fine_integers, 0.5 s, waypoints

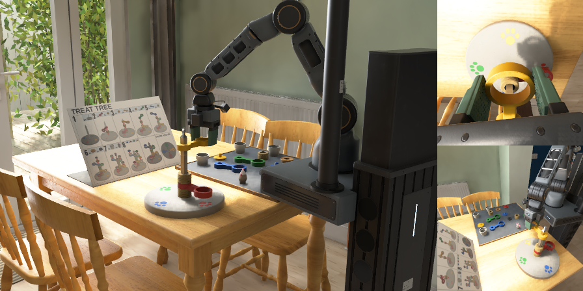R 395 254 197, 0 -1 -100, -93 -36 0, 56. Base. Camera -903 1136 592, 78 -57 -25, -59 -81 0
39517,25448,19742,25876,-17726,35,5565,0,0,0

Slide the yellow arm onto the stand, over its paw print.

39536,25478,12833,25899,-17743,42,4544,14,1,0
